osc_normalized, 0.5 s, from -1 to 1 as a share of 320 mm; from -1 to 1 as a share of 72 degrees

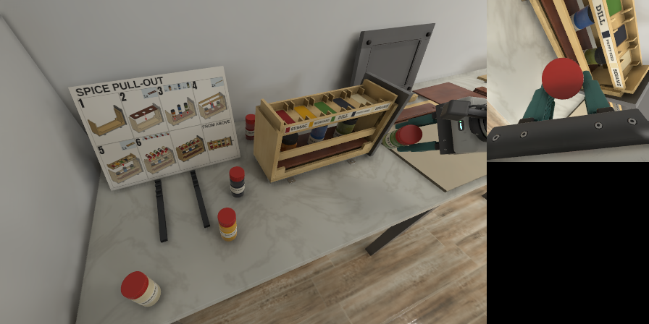R 725 -303 214, 68 5 -74, 73 -23 65, 42. Base. Head -20 46. Camera 518 167 501, 65 -24 -72, -34 -94 0

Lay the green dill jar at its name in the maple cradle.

[0.139, 0.117, 0.149, -0.357, -0.089, 0.335, 0.34, 0.000, 0.000, 0.000, 0.000, 0.000]
